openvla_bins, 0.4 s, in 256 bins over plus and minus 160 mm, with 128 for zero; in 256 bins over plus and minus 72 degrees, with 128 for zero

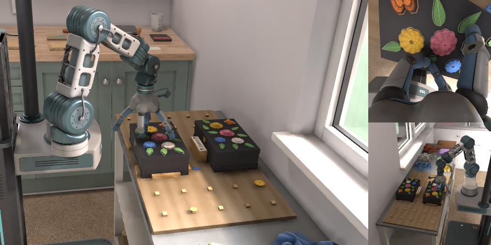R -147 36 1629, -8 91 42, -16 40 -90, 1, tips 0 -11 156, 106 0 152, 0 9 156, -105 0 152. Base. Camera 837, 7 -91 -42

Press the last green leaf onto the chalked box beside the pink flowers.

128 128 128 128 128 128 15 128 124 129 140 128 119 128 135 130 116 128 120 128 128 128
